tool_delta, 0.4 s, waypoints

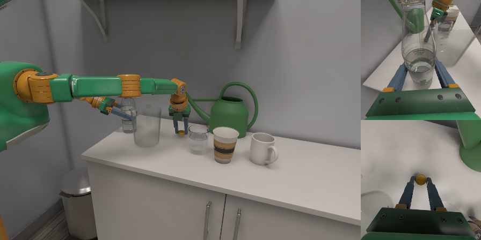R 19 413 888, 10 93 34, 98 -2 -22, 30. L -198 361 928, 93 37 -1, -1 0 -100, 60. Camera 442, 1 38 93, 100 -3 0

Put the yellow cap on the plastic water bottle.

R532466395506501487471 L500500500500500500491
